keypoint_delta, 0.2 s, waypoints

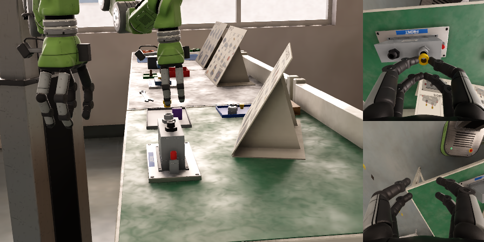R -217 205 874, 0 100 1, 26 -1 96, 52, tips 18 -34 147, 18 34 146, -18 34 147, -18 -33 146. L -25 252 1232, 6 100 0, -1 0 100, 15, tips 18 15 146, 18 -16 146, -18 -5 142, -18 6 142. Base. Camera 412, -1 24 97, 100 3 0

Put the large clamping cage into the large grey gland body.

R500500500501500504499500495i500500501m500500500r500500500 L502505498501499489500500519t500481491i500526486m500516492r500484492 B500500500
